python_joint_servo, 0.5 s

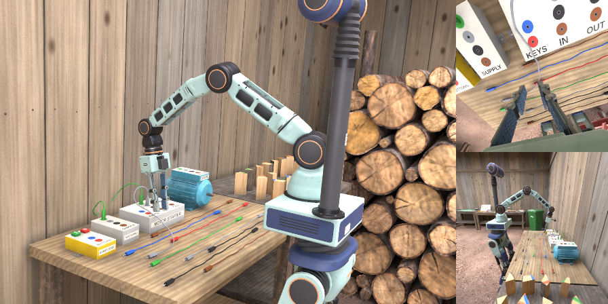R joints -12 52 -11 79 12 63 4, 557 60 128, -22 3 -97, -12 -99 0, 31. Torso joints 427. Base. Camera -438 1335 646, 49 -85 -19, -86 -51 6
arm.servo_j([-0.207, 0.904, -0.188, 1.377, 0.212, 1.106, 0.072])
arm.gripper.move(0.031)
torso.move(0.427)
base.move(0.000, 0.000, 0.000)

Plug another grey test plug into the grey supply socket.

arm.servo_j([-0.164, 0.967, -0.190, 1.297, 0.359, 1.260, 0.325])
